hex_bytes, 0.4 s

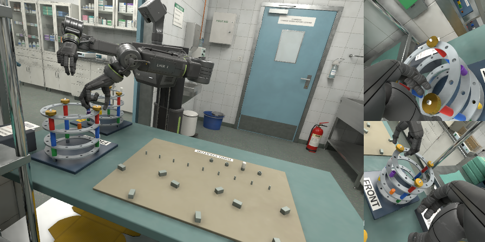R -439 141 860, 0 100 0, 19 0 -98, 30, tips 13 18 105, 20 61 105, 5 61 105, -8 34 55, -18 33 50. L -264 214 667, -2 100 -1, 99 2 16, 41, tips 13 -12 104, 20 -66 106, 5 -66 105, -9 -34 55, -18 -33 50. Base. Camera 400, 4 33 94, 99 -13 0

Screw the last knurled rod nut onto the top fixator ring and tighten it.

8058017FF800800800A1B8008008008008008008008008008008008008008008007316EA8098F480E7FE80D800800800800800800800800800800800800800800800800800800
